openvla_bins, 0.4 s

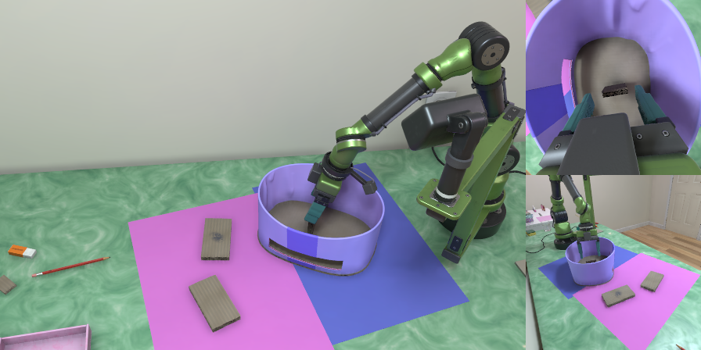R 125 72 1225, -28 66 69, 25 -65 72, 76. Camera 971, 2 -74 -67

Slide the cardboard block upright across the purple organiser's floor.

128 141 141 128 130 129 206
